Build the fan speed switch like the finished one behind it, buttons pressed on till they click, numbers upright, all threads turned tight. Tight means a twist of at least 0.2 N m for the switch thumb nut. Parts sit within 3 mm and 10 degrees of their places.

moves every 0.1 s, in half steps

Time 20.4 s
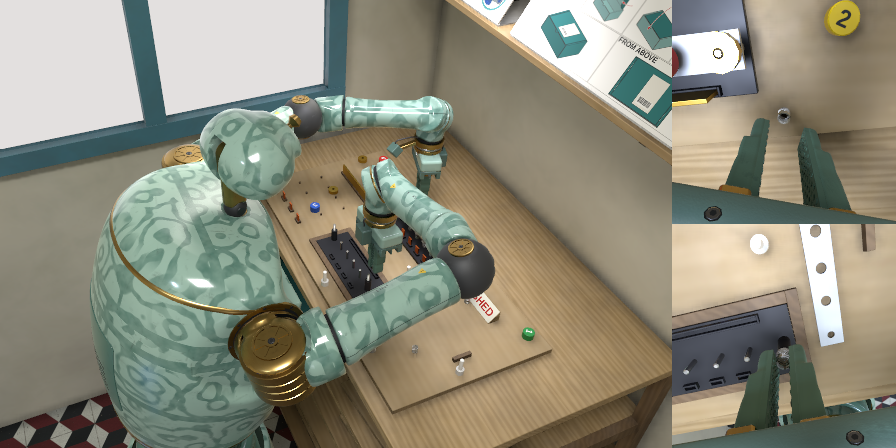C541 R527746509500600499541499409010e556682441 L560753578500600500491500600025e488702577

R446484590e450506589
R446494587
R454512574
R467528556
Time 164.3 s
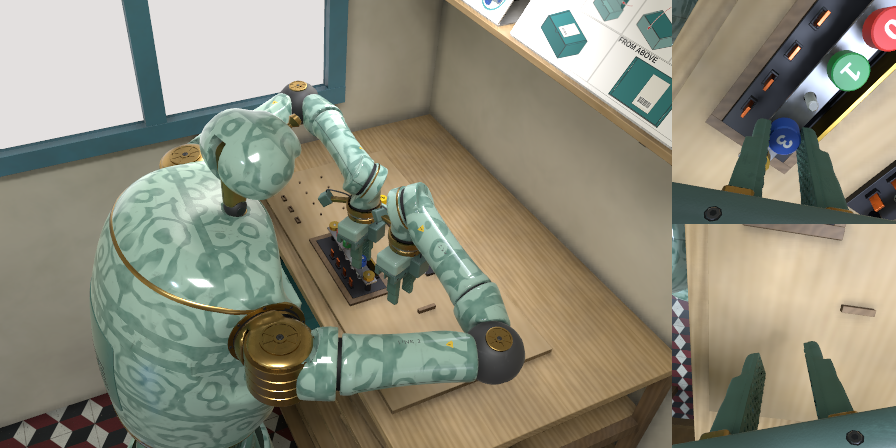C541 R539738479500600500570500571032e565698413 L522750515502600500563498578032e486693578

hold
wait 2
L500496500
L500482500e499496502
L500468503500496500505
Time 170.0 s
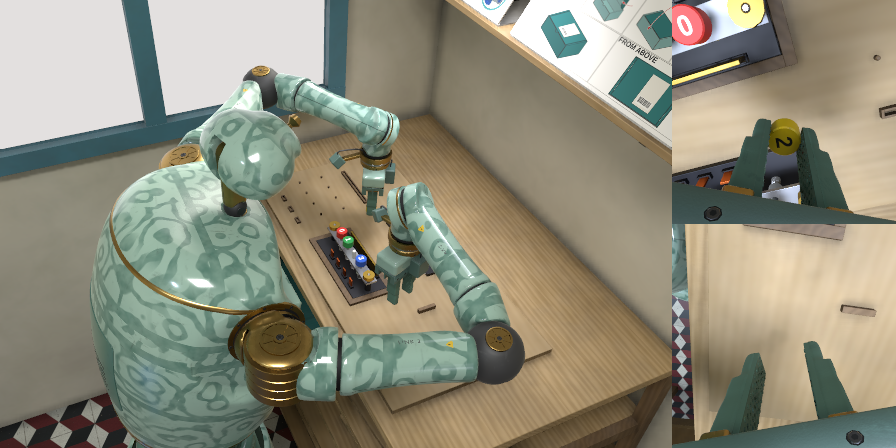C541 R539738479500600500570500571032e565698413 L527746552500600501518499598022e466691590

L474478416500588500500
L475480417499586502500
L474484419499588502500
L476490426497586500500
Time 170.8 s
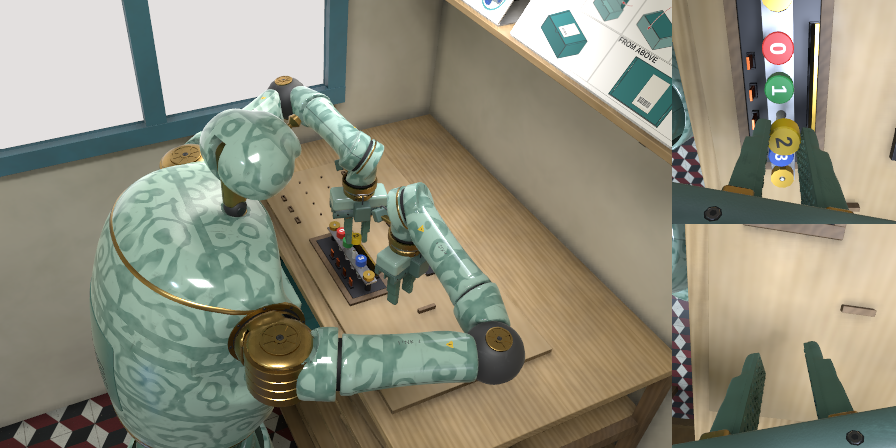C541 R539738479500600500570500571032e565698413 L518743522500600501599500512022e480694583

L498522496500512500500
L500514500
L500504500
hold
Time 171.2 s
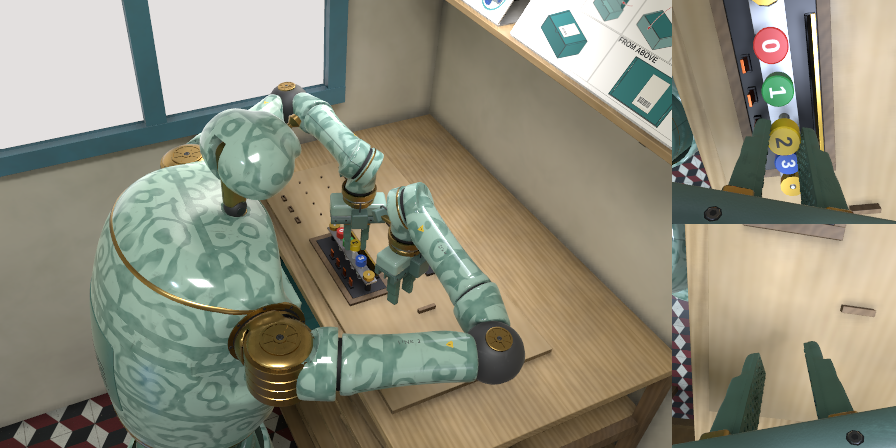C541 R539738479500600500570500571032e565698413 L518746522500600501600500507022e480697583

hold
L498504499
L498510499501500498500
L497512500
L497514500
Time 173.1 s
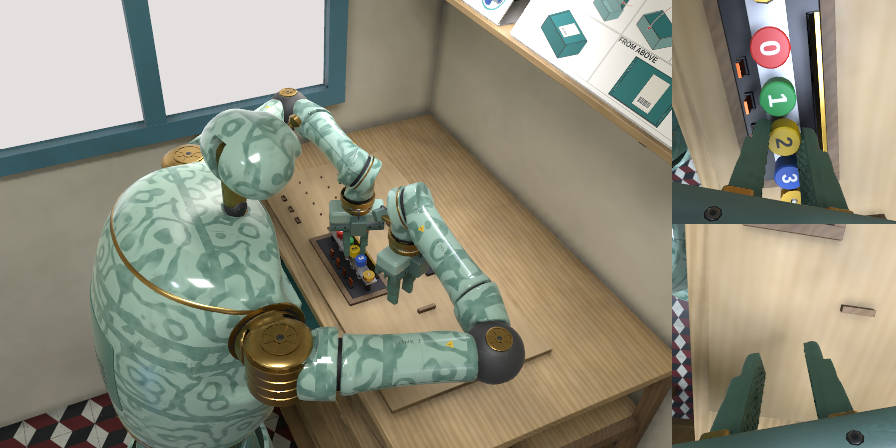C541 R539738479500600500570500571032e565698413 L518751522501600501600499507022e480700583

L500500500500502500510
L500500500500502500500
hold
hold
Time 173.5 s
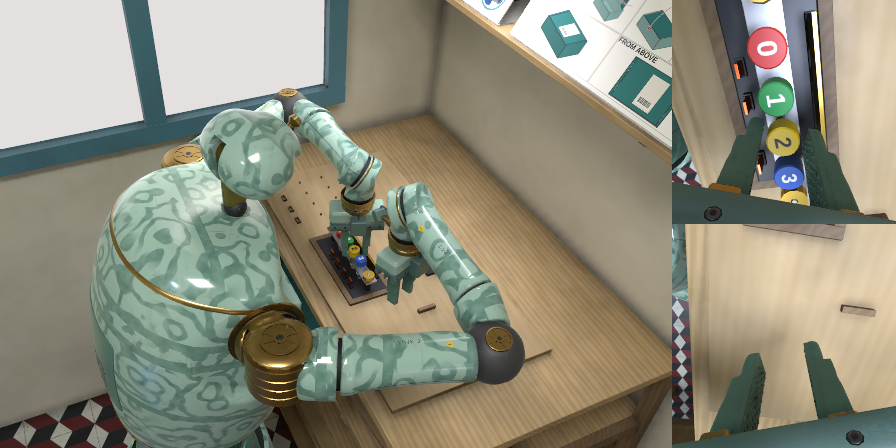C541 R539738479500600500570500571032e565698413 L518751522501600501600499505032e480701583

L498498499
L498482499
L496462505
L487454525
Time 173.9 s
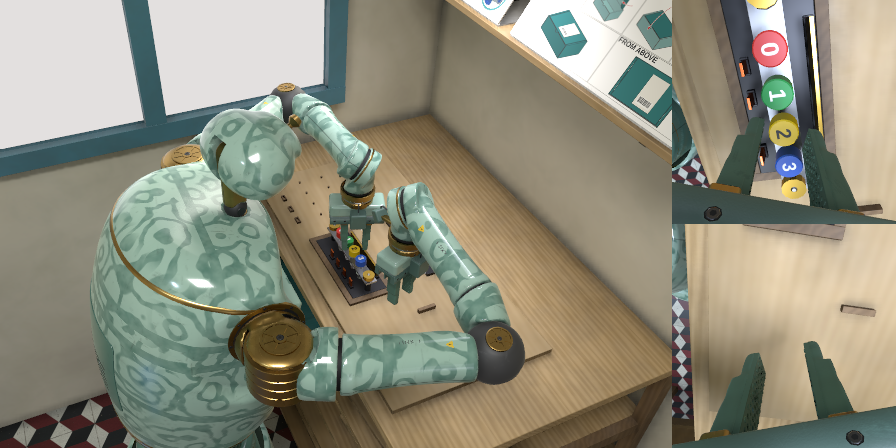C541 R539738479500600500570500571032e565698413 L518745523501600501600499505032e480697583

L476456551
L464468574
L458478592
L455486598499500502500
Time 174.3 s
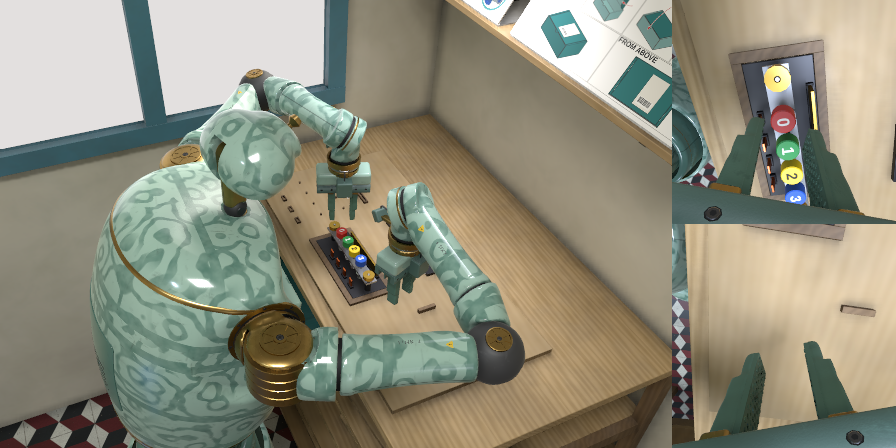C541 R539738479500600500570500571032e565698413 L510739540501600501600499506032e463694591

L454492597499500502500
L455494598
L454496600
L457498589
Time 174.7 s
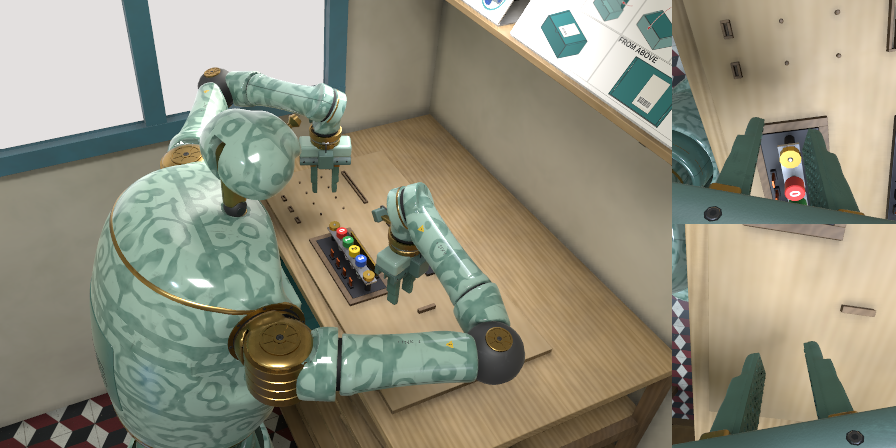C541 R539738479500600500570500571032e565698413 L500738562501600500600499506032e440696596

L467498571
L475498552
L483500536500500500500
L492500516
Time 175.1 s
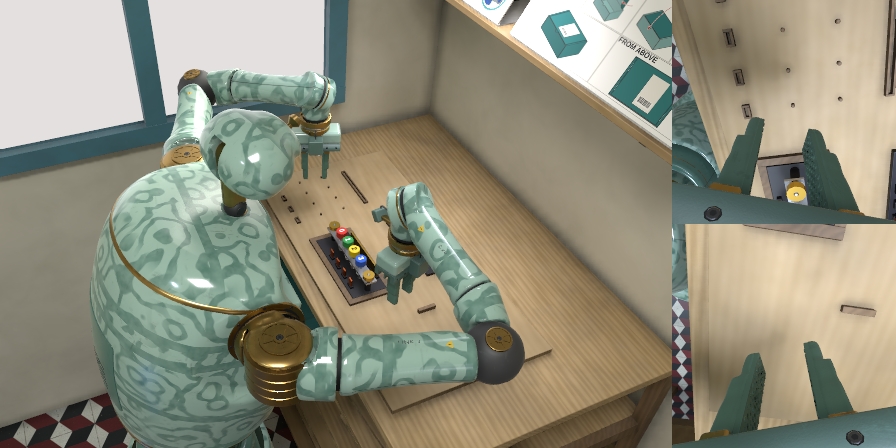C541 R539738479500600500570500571032e565698413 L495738571500600499600500505032e428697595

hold
hold
hold
hold
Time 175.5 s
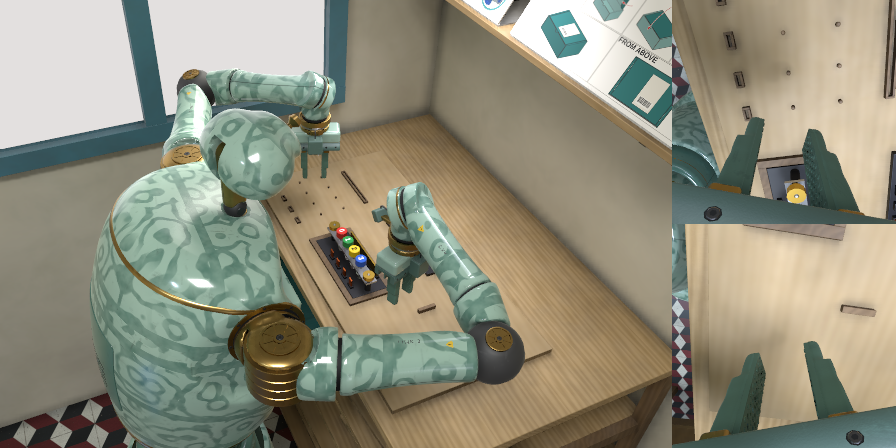C541 R539738479500600500570500571032e565698413 L495738572500600500600500505032e428697595

hold
hold
hold
hold
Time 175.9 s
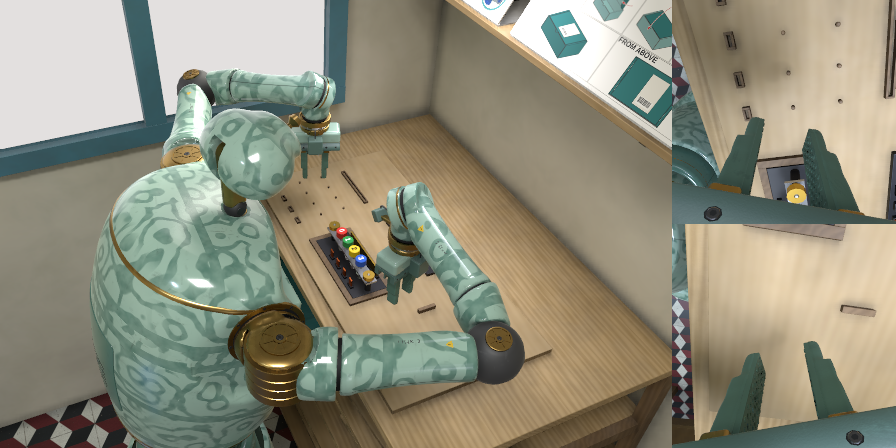C541 R539738479500600500570500571032e565698413 L495738572500600500600500506032e428697595

hold
hold
hold
hold
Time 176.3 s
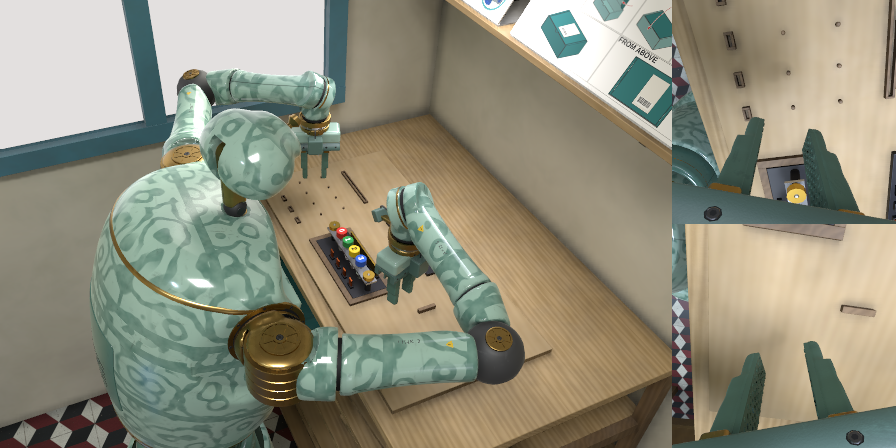C541 R539738479500600500570500571032e565698413 L495738572500600500600500506032e428697595

done
